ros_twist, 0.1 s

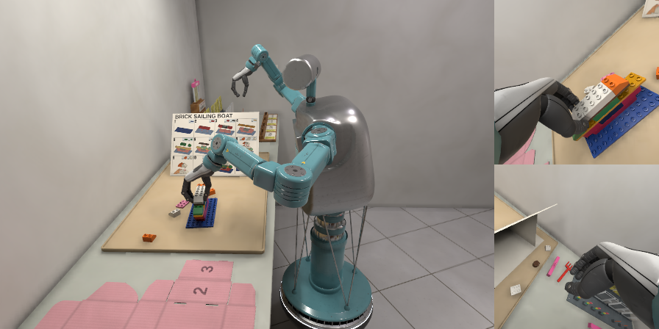R 425 -350 324, 0 0 -100, 99 -14 0, 16, tips 15 31 124, 21 63 125, 4 62 125. L 515 328 97, 2 1 -100, -100 -5 -2, 25, tips 15 -27 124, 21 -67 125, 4 -67 125. Base. Camera 241 1240 617, 10 -91 -40, -100 -8 -5

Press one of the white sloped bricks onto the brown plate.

right_twist: {linear: {x: 0.000, y: 0.000, z: 0.000}, angular: {x: 0.00, y: 0.00, z: 0.00}}
right_gripper: {position: 0.017}
right_thumb: {thumb_x: 0.000, thumb_y: 0.000, thumb_z: 0.000}
right_index: {index_x: 0.000, index_y: 0.000, index_z: 0.000}
right_middle: {middle_x: 0.000, middle_y: 0.000, middle_z: 0.000}
left_twist: {linear: {x: 0.005, y: 0.001, z: 0.049}, angular: {x: 0.00, y: 0.00, z: 0.00}}
left_gripper: {position: 0.010}
left_thumb: {thumb_x: 0.000, thumb_y: 0.000, thumb_z: 0.000}
left_index: {index_x: 0.000, index_y: 0.000, index_z: 0.000}
left_middle: {middle_x: 0.000, middle_y: 0.000, middle_z: 0.000}
cmd_vel: {linear: {x: 0.000, y: 0.000}, angular: {z: 0.00}}
